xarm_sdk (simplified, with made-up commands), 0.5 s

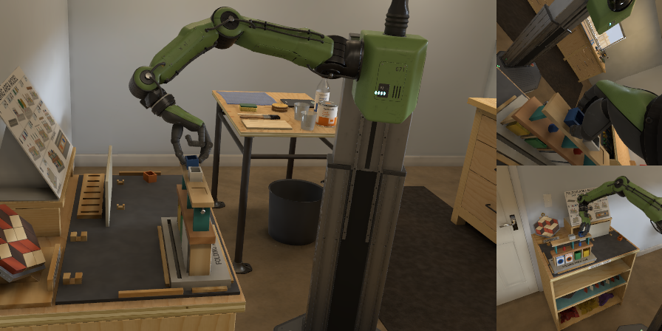R 426 -501 237, 37 20 -91, -35 94 7, 26, tips 16 26 124, 21 68 125, 4 67 125, -10 40 67. Base. Camera 1698 -236 701, -94 -9 -34, -12 99 8
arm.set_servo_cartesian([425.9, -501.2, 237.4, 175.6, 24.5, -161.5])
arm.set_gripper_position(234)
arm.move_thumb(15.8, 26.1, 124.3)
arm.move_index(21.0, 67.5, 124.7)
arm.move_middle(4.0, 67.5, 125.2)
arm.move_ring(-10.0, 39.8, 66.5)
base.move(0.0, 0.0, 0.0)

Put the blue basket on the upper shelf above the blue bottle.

arm.set_servo_cartesian([424.8, -504.6, 234.8, 176.0, 23.0, -161.3])
arm.set_gripper_position(105)
arm.move_thumb(15.9, 31.7, 123.4)
arm.move_index(20.8, 64.3, 123.9)
arm.move_middle(4.1, 65.0, 124.5)
arm.move_ring(-9.9, 39.8, 66.6)
